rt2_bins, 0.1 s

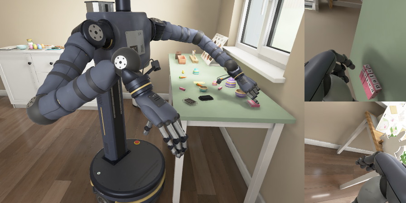R 509 -353 168, 0 0 -100, 100 0 0, 96, tips 15 -12 123, 21 106 124, 4 106 125, -13 107 122, -28 104 102. L 632 391 38, 56 36 -74, -54 84 0, 51, tips 15 -2 124, 15 -92 125, 6 -44 74, -10 -40 66, -21 -39 59. Base. Camera 715 -688 472, -53 73 -44, 81 59 0

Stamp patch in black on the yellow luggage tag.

0 128 128 128 128 128 128 0 128 128 128 128 128 128 128 128 128 128 128 128 128 128 128 128 128 124 128 128 127 120 128 128 128 128 128 128 128 128 129 128 128 128 128 128 128 128 128 128
